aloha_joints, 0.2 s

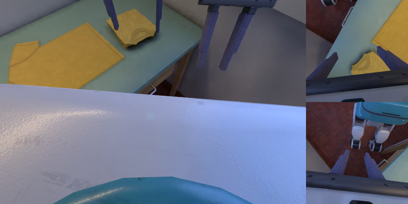R joints 106 31 -95 92 -49 106 -114, 348 -130 981, -50 0 -87, 0 100 0, 50. L joints 104 22 -91 81 -78 96 -120, 503 92 962, 0 0 -100, 0 100 0, 128. Torso joints 288. Base. Head 5 68. Camera 126 5 1232, 38 3 -93, 9 -100 0
[1.812, 0.385, -1.585, 1.419, -1.362, 1.679, -2.097, 1.00, 1.854, 0.540, -1.666, 1.614, -0.856, 1.850, -1.995, 0.39, 0.288, 0.000, 0.000, 0.000, 0.086, 1.186]

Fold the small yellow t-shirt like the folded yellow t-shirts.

[1.813, 0.387, -1.584, 1.424, -1.360, 1.680, -2.094, 1.00, 1.855, 0.542, -1.666, 1.618, -0.854, 1.849, -1.992, 0.39, 0.288, 0.052, 0.000, -0.002, 0.087, 1.186]
